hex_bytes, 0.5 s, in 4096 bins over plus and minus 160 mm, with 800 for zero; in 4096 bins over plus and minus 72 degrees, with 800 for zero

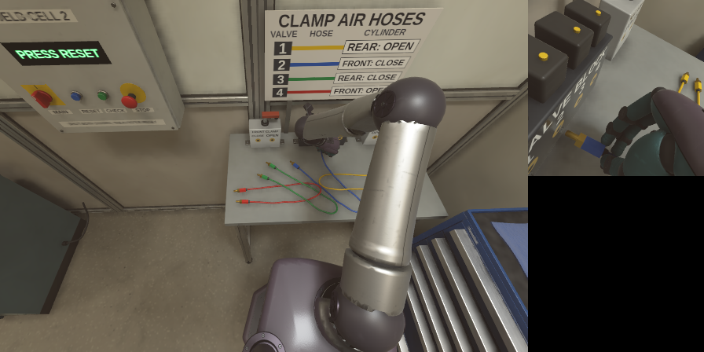R 240 702 574, -3 97 26, 100 1 8, 4, tips 14 33 124, 24 54 125, 6 51 126, -10 42 58, -21 41 53. Base. Camera 762, 0 84 54, 100 0 0

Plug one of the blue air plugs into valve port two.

89E80682D7FB7FF80DFFF800800800800800800800800800800800800800800800800800800
